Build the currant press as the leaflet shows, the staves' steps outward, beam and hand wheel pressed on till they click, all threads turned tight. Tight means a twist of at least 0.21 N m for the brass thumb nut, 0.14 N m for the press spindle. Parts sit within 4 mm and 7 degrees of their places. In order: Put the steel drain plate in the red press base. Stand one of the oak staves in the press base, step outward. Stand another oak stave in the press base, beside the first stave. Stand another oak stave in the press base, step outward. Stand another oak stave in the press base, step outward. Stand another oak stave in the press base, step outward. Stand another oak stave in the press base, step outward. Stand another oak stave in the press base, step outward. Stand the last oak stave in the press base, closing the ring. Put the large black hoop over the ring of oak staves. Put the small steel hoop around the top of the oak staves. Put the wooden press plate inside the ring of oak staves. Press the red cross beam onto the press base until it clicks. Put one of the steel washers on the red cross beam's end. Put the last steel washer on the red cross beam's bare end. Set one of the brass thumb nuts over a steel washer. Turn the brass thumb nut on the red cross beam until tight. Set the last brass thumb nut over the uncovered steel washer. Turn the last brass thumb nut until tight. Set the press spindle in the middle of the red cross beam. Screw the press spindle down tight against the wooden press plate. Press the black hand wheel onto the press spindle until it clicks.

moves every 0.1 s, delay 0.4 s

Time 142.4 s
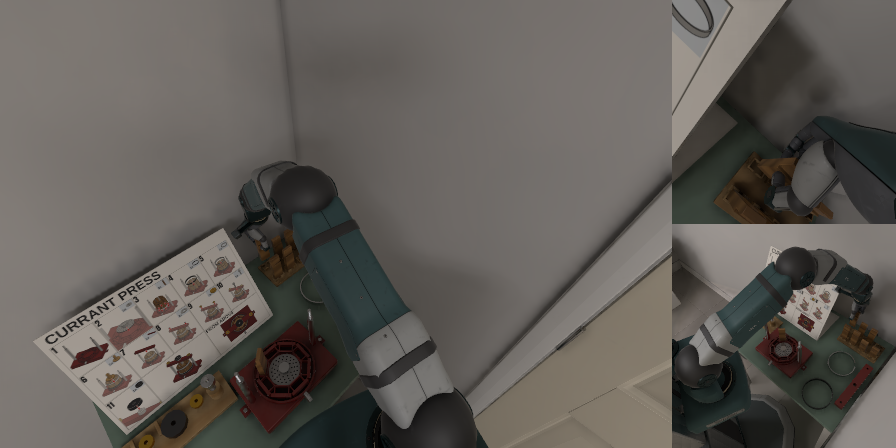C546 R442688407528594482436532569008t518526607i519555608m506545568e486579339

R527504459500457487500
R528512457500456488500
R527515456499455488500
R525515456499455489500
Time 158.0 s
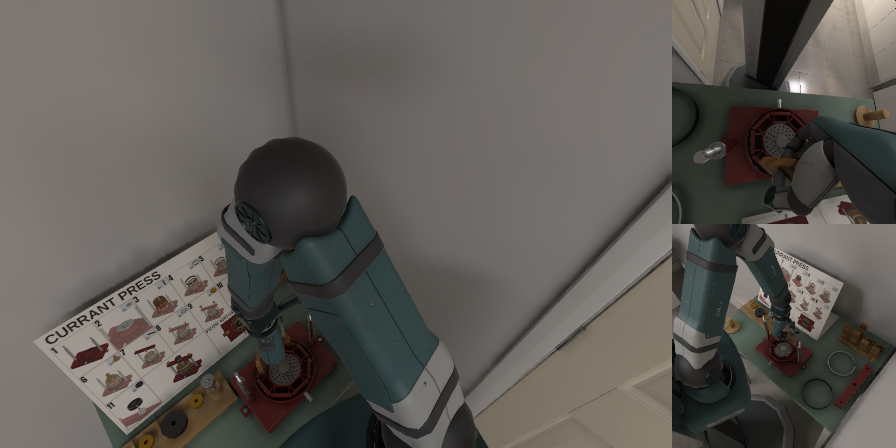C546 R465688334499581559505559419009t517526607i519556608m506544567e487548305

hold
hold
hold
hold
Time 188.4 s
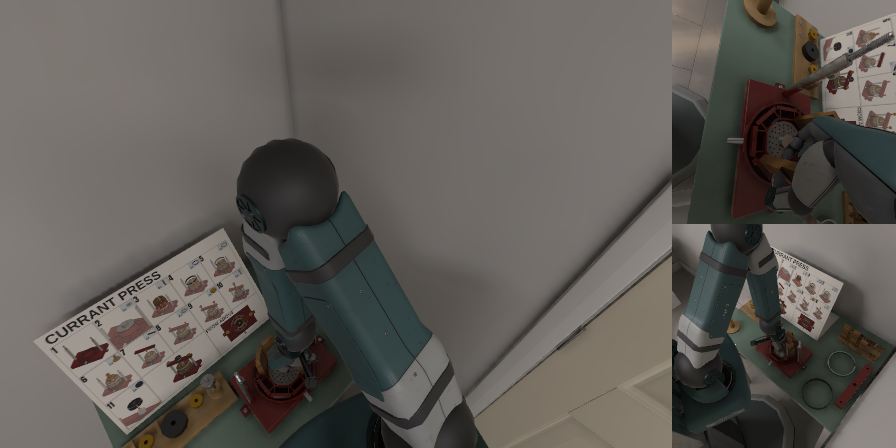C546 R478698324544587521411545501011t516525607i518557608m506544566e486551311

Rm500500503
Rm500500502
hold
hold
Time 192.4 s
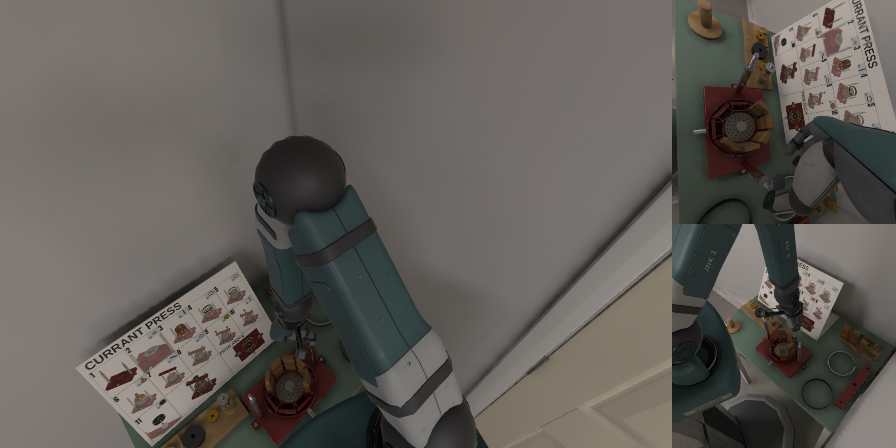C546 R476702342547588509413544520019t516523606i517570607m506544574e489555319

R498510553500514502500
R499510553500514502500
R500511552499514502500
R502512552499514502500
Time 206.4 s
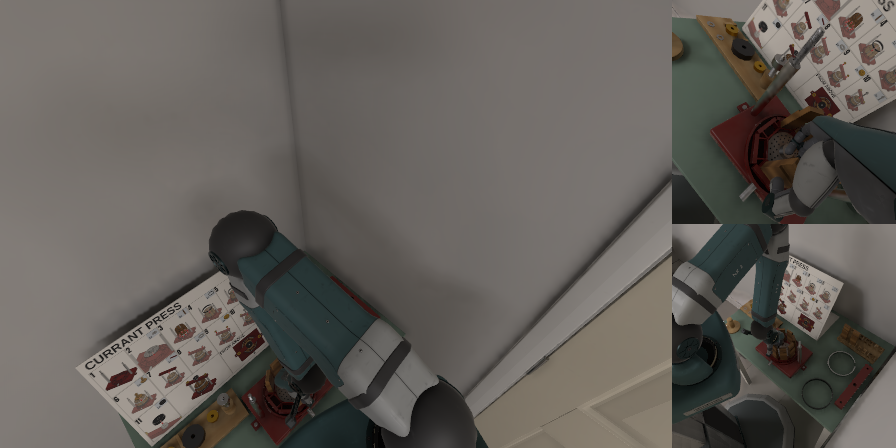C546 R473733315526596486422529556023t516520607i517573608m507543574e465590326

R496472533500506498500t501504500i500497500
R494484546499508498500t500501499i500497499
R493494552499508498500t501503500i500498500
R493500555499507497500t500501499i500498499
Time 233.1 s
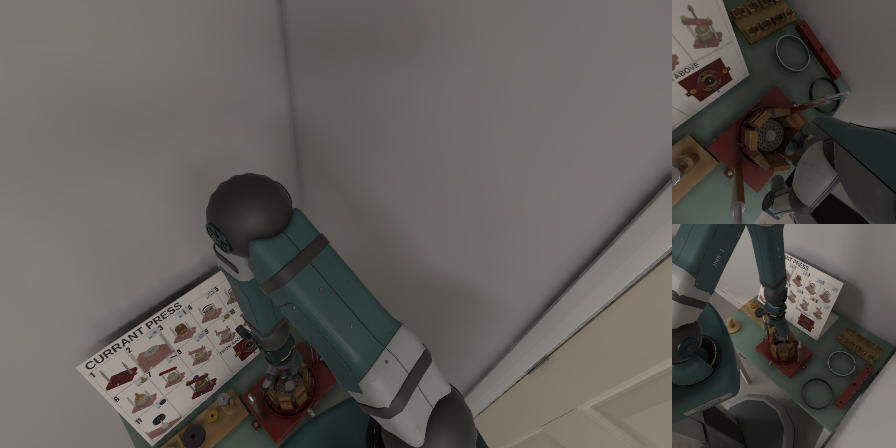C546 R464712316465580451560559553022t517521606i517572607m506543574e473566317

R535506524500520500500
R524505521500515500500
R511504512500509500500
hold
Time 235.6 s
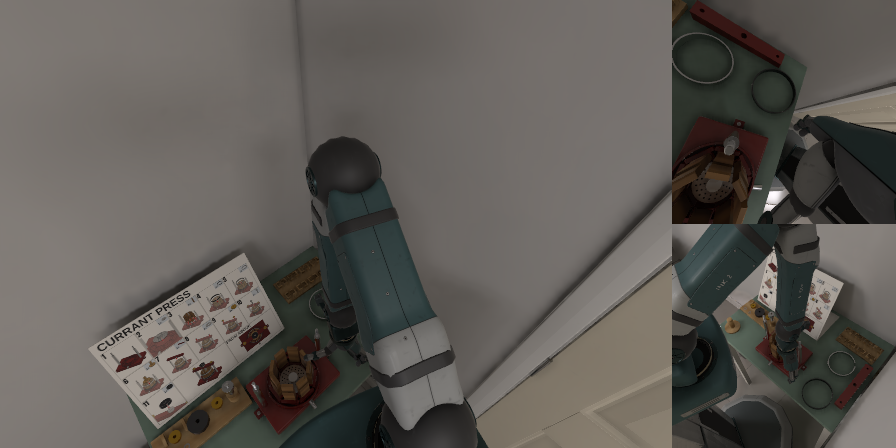C546 R495715330447580472578559520096t515463606i521630607m504630608e502567339

B469498555
B477499541
R501500502 B486499523
hold
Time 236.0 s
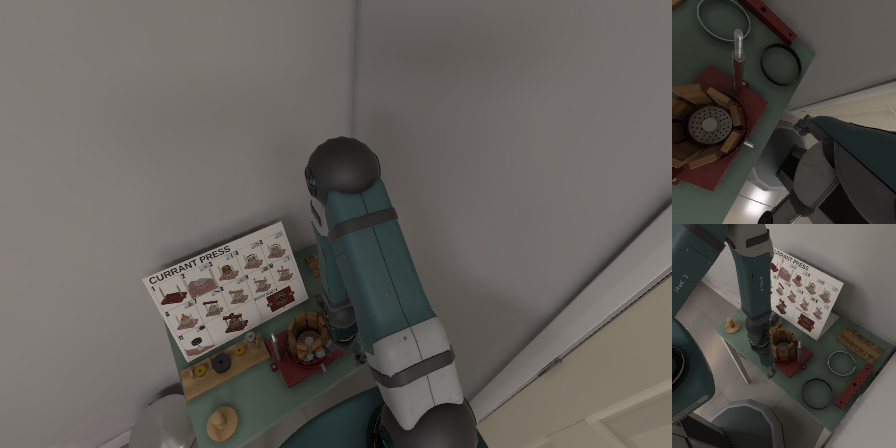C546 R495715330447580472578559520096t515463606i521630607m504630608e502567340

R501500502
hold
hold
hold
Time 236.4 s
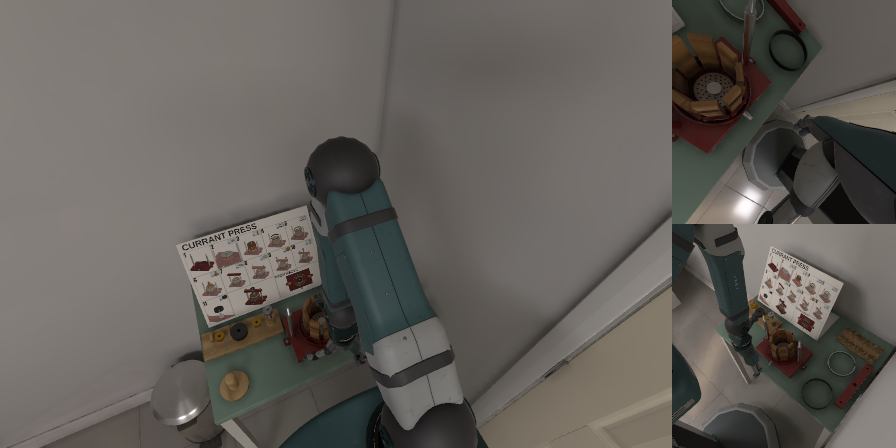C546 R495715330447580472578559520096t515463606i521630607m504630608e500567339

R509504509504497502500t500503504i500496503m500496503
R519509520507494504500t500503502i500498501m500498500
R528512529511491504500t500503503i500497503m500497502
R532514533513489503500t500502501i500499501
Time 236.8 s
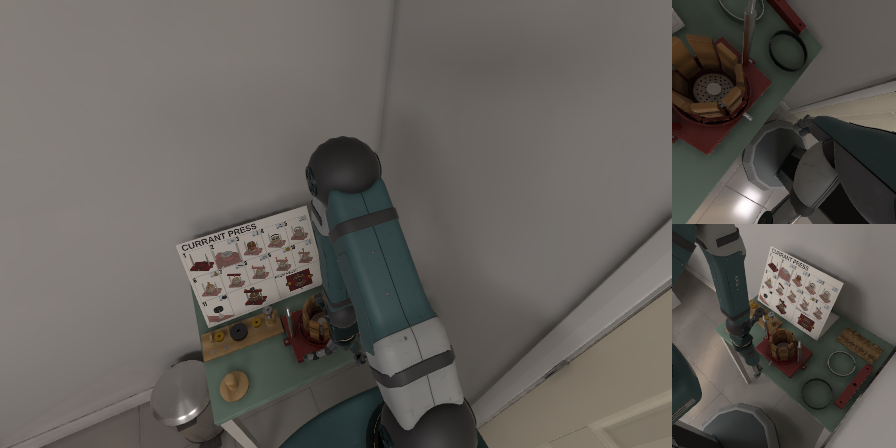C546 R495715330447580472578559520096t515463606i521630607m504630608e501567338

R533514535515486501500t500502501i500498501m500499501
R534514535515485499500t500500499m500501500
R534515536515483496500t500502501i500498501m500499500
R534515536515482494500t500499500i500501500m500501500
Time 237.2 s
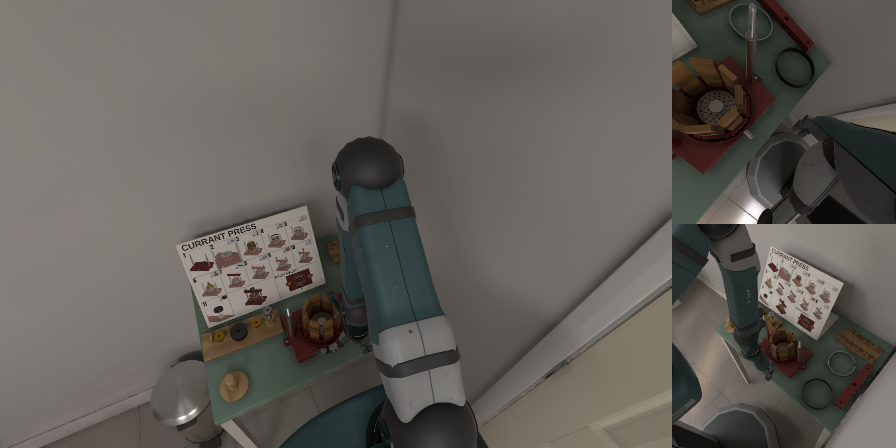C546 R503718339445580476572560534096t515466609i521627609m504628610e509570343

R534515535516481492500t500501502i500500501m500499501
R534514535515480490500
R534514535514480487500t500499500i500501500
R534515535514480486500i500501499
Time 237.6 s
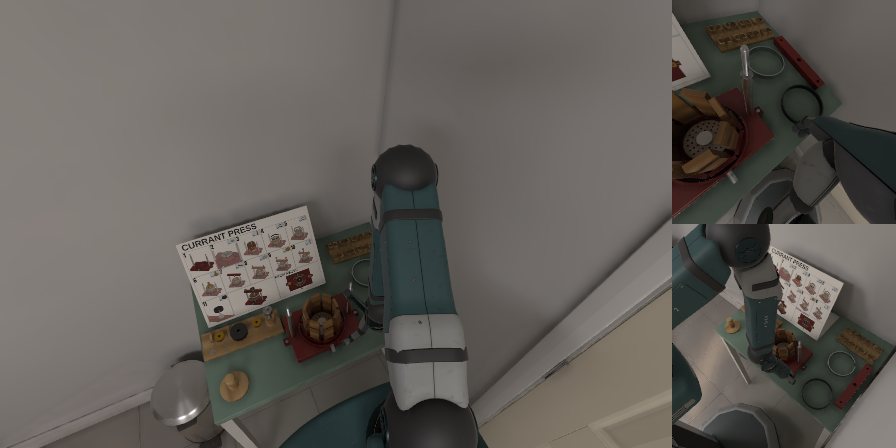C546 R517725354453586481563548561096t515468609i521625610m504627611e524577349

R534515534513480484500t500499499
R532514532512480483500
R527513528510483484500
R522510522508487486500
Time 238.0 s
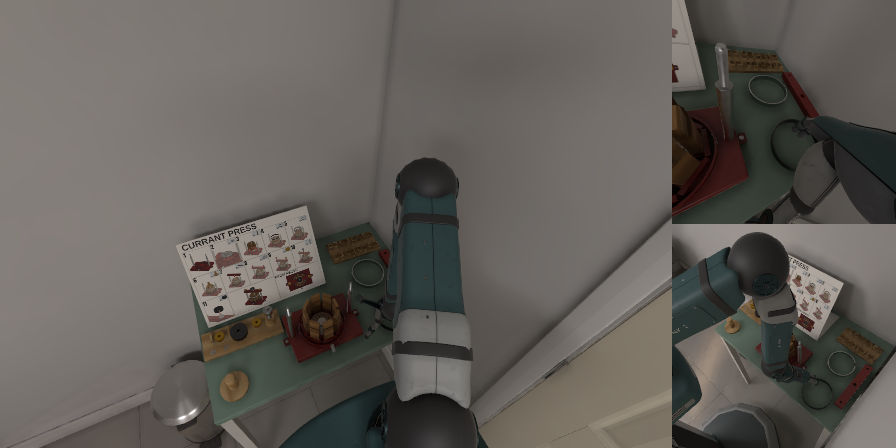C546 R531731369471595488547524585096t515468610i521626610m504626611e535586352

R513506513505492492500
hold
hold
hold
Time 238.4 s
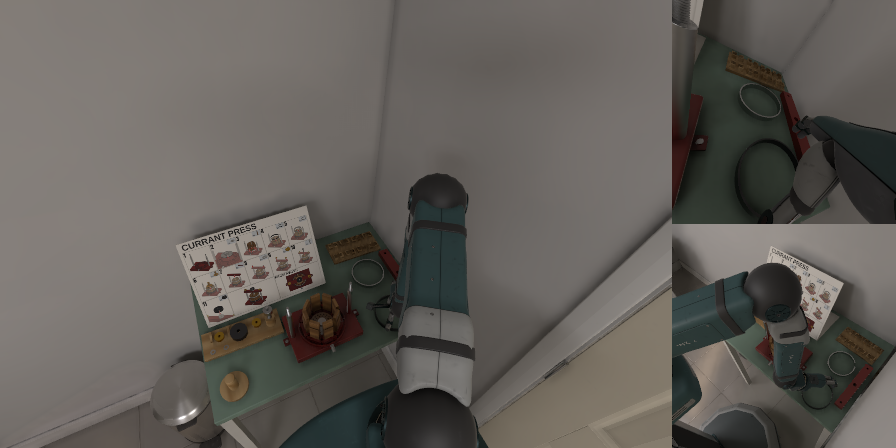C546 R544737383495600499525502597096t515467609i521627610m504626611e542595354

hold
R500500500500500500500
hold
hold
R500509500
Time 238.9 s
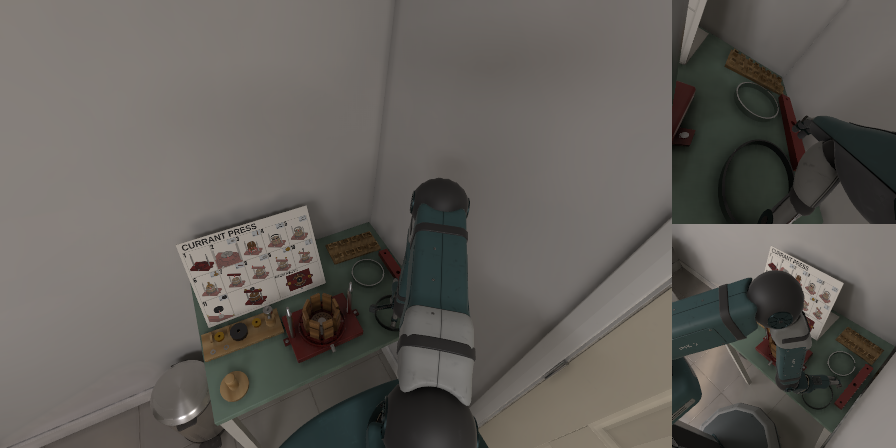C546 R547738385500600502521498598096t515467609i521627610m504626611e544598355

R499519500
R499524500
R500523500
R500518500
R500513500
R500507500
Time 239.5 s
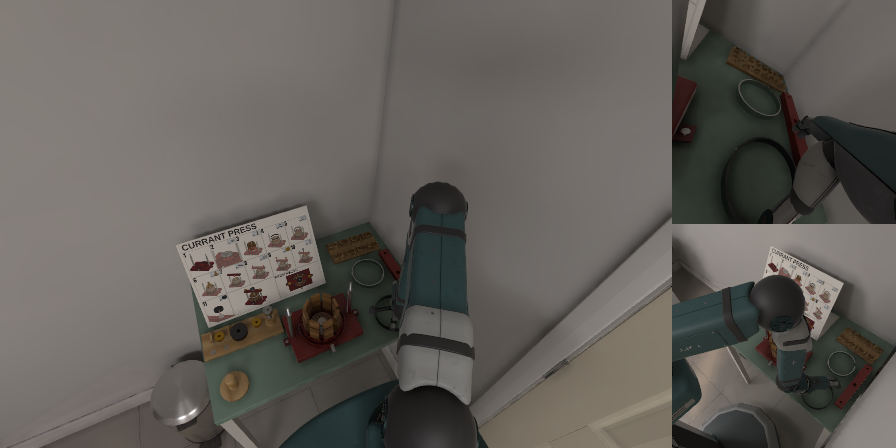C546 R546742385500600502521498598096t515467609i521627610m504626611e544602356

hold
hold
Rt500503503i500495505m500495505
Rt500510508i500489509m500490508
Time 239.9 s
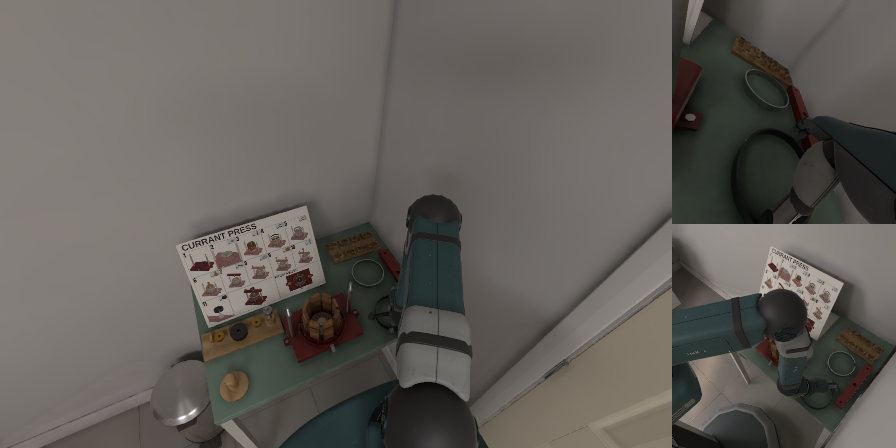C546 R546750385500600502521498598096t515467609i521627610m504626611e544610357

Rt500507507i500499500m500499500
Rt500507504i500496501m500498500
Rt500503501i500500499
R500500500
Rt500502500i500499501
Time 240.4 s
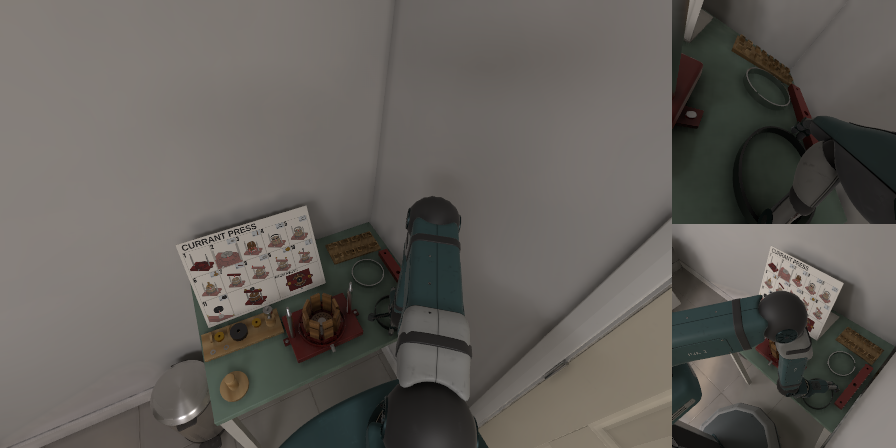C546 R546751385500600502521498598096t515470612i521623614m504622616e544610357

Rt500504501i500497502m500498501
Rt500505502i500496502m500497502
Rt500505503i500495503
Rt500506503m500497502
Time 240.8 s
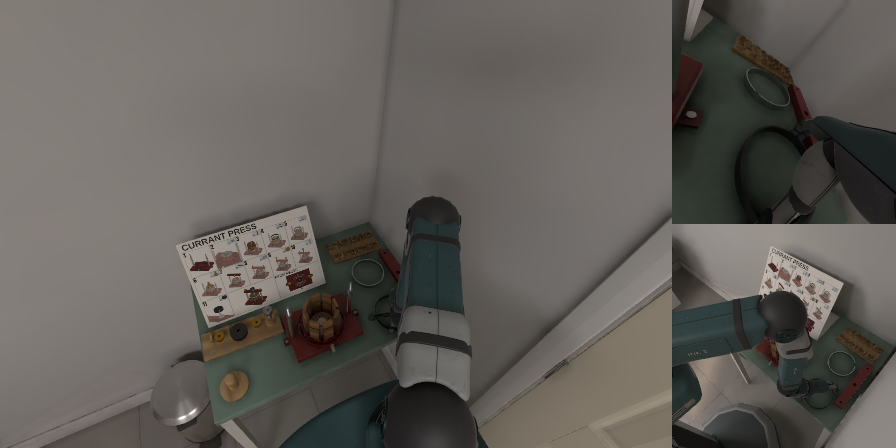C546 R546751385500600502521498598096t515476616i521620615m504621615e544610357

Rt500507503i500495502m500497501
Rt501509504i500494503m500496502
Rt501510504i500493504m500495502
Rt500511504i500492504
Rt500512504i500490504m500494502
Rt500514504m500493502
Ri500489504
Rt500515505
hold
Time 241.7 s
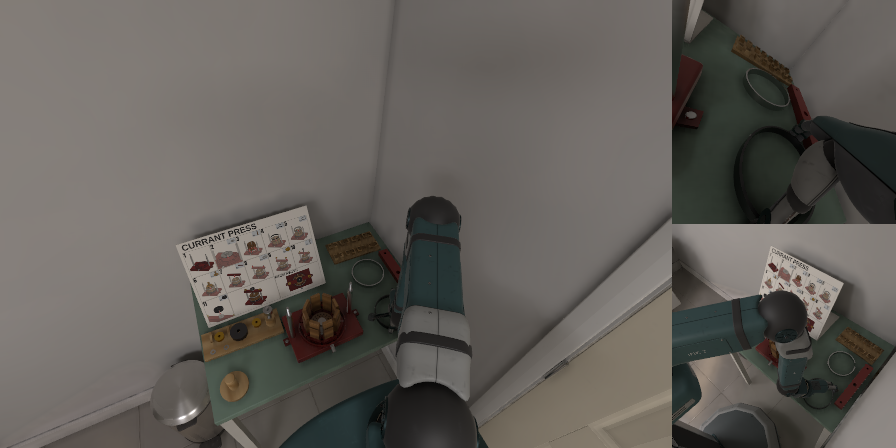C546 R546750385500600502521497598096t515480618i521618617m504618618e544610357

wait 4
R500485500
R500468500
R500454501
R500448500
R500444500
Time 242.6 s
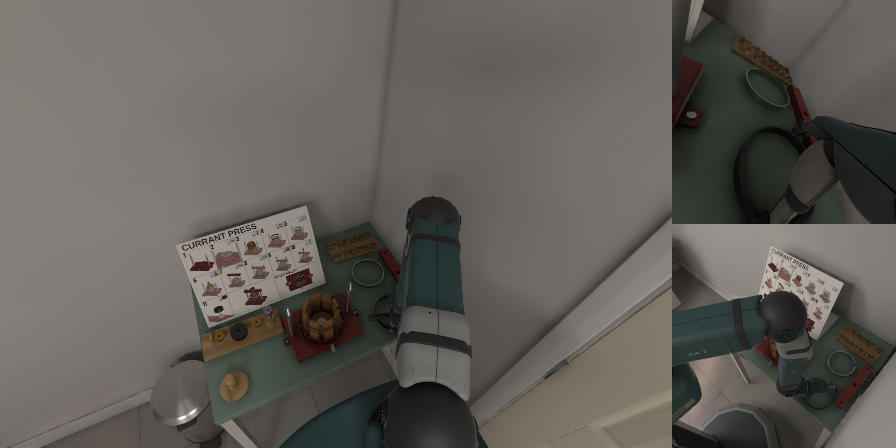C546 R546750385500600502521497598096t515480618i521617617m504618618e544610357

R500445500
R500445500
R498445500
R490447498500498500500
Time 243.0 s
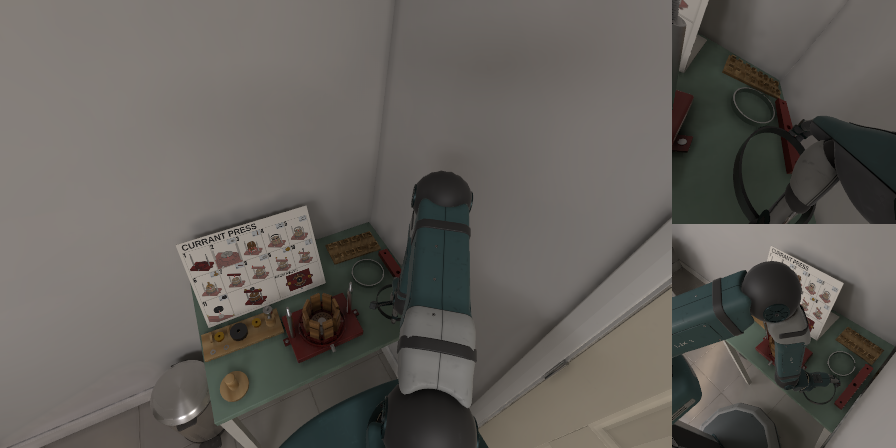C546 R546731385500600502521498598096t515480618i521617617m504618618e544593354

R481452496500495500500
R468462493500492500500
R456474491500489500500
R449486490499487500500
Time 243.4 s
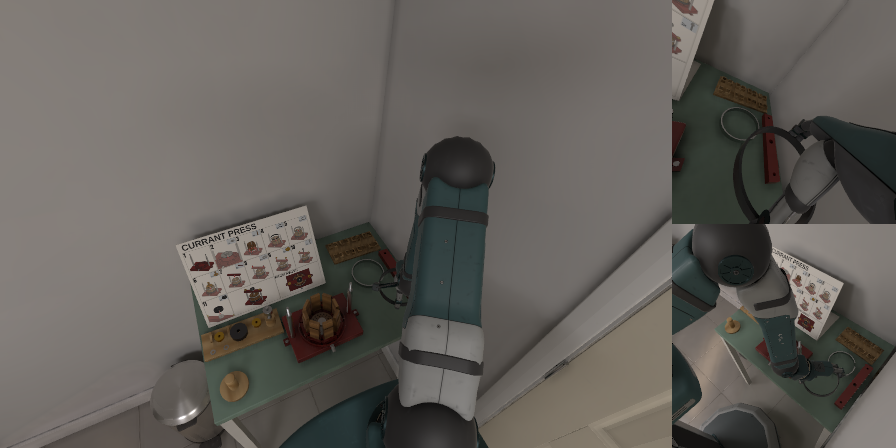C546 R546707385500600502520498598096t515480618i521617617m504618618e541571344

R446493490499486500500
R444496490500486500500
R443498489500485501500
R443498488500485501500
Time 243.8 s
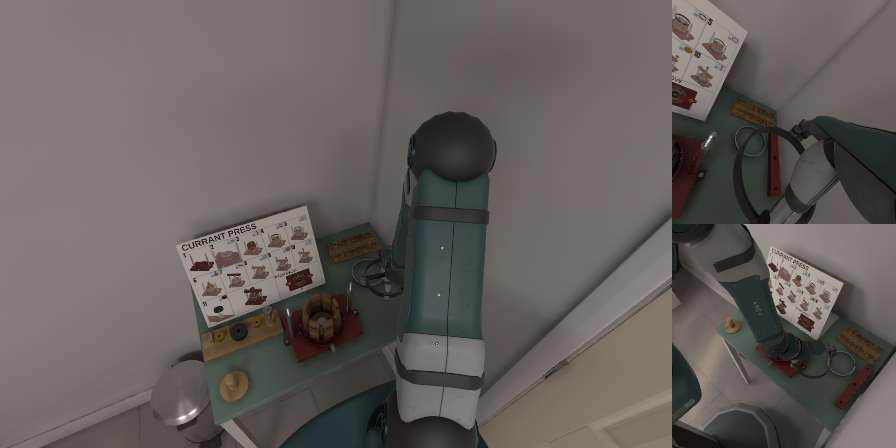C546 R532693382501600503508497600096t515480618i521617617m504618618e533556333

R443500488500485501500
R445508489500486501500
R450520490500487501500
R465535494500491500500
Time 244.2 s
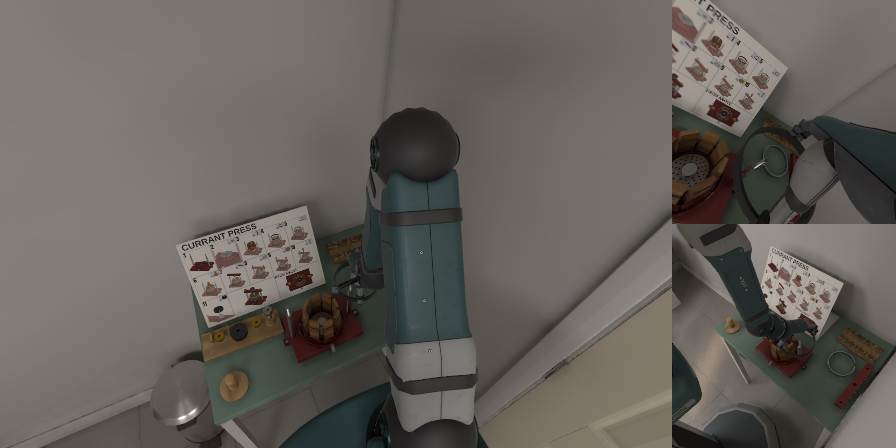C546 R510692377500600502487498599096t515480618i521617617m504618618e521553330

R481546497500495500500
R492544498
R497535499
R499523499
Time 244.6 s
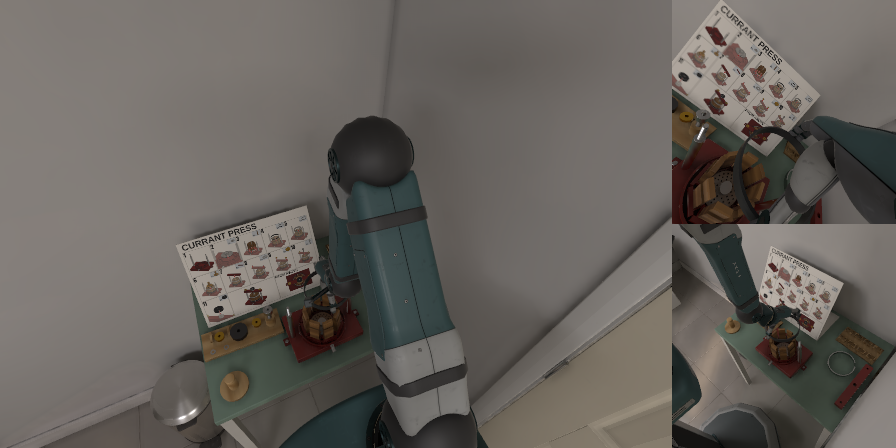C546 R489697373500600502468498595096t515480618i521617617m504618618e509556331

R499514499
hold
R500501500
hold
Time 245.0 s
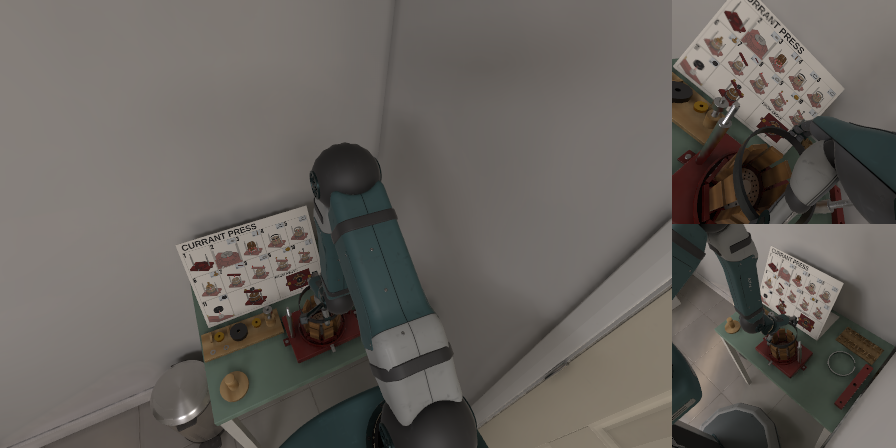C546 R486713372500600502465498594096t515480618i521617617m504618618e502572341

hold
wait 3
R501505499501501501500
R502510499501502502500
R501513499
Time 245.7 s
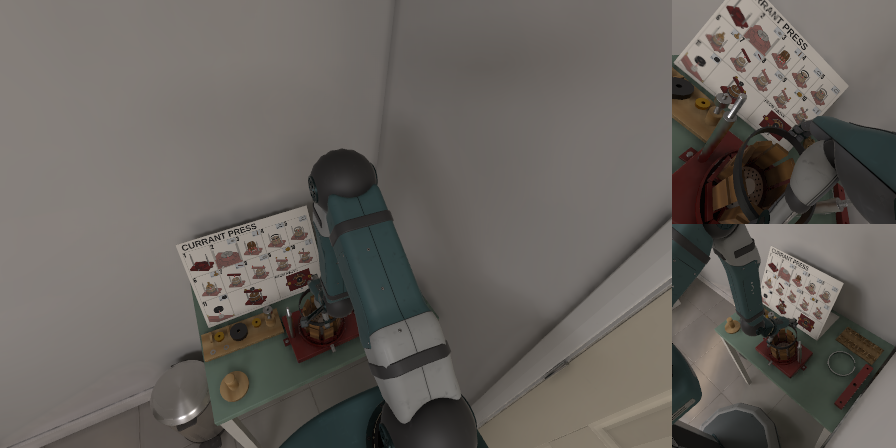C546 R486716372499600502465498594096t515480618i521617617m504618618e501576343

R500514500
R500515500
R501516500t501516505i499490504
R501516500
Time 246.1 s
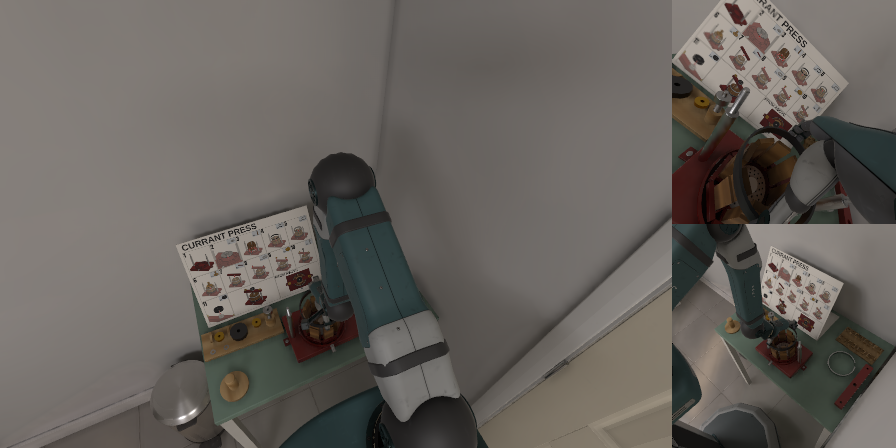C546 R486719372498600503467497594096t515480618i521617617m504618618e500578345

R500514500
R500509500
hold
hold
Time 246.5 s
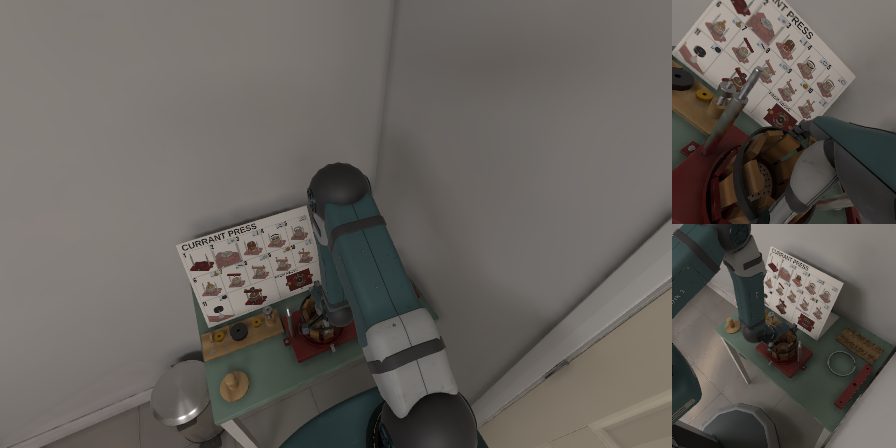C546 R487725372498600503467497594096t515480618i521617617m504618618e500585348

hold
hold
Rt499512504i499492503m501496501
Rt500504501i500497501m500499500
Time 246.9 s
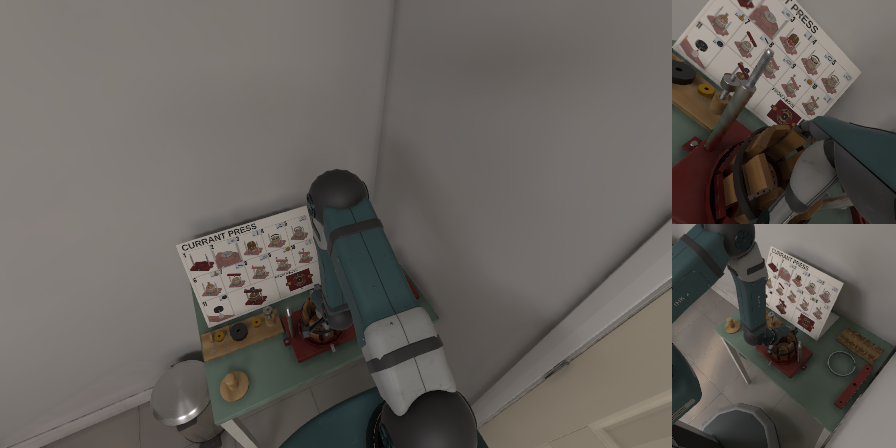C546 R487729372498600503467497594096t516480618i521617617m504618618e499589349

Rt500499499i500501499m500501499
Rt499497498i500503497m500503497
Rt501496498i500504497m500504497
R500500500t499495498i500502499m500502499
Rt500496498i500501500m500501500
Rt499497498m500501500
